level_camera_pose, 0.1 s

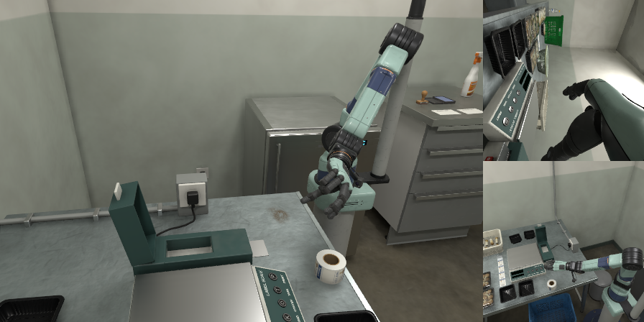R 195 464 684, -76 49 -43, 31 -32 -90, 96, tips 15 -12 123, 23 106 124, 6 106 125, -10 40 66, -21 39 60. Camera 1469, 1 45 89, 100 -2 0
R549616421424549457531468410096t500500500i500500500m500500500r500500500l500500500

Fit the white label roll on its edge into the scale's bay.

R555626421432554450548480414096i499500500m499500500l501499500
